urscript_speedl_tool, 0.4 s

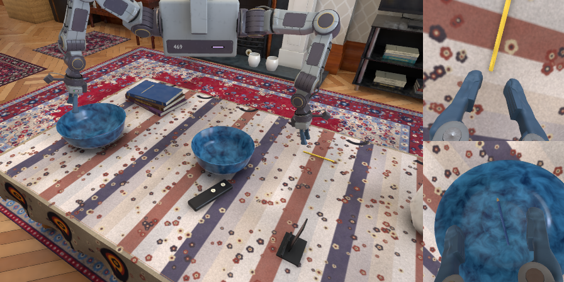R -547 560 963, -25 95 -17, -56 0 83, 72. L 387 676 904, 25 96 -15, -52 0 -86, 26. Base. Camera 746, 0 61 80, 100 -1 0

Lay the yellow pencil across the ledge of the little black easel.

speedl(in_tool([0.000, 0.000, 0.000, 0.00, 0.00, 0.00]), a=5) # right
rq_move(0) # right
speedl(in_tool([0.002, 0.000, 0.003, 0.01, -0.01, 0.00]), a=5) # left
rq_move(163) # left
set_base([0.000, 0.000, 0.000])
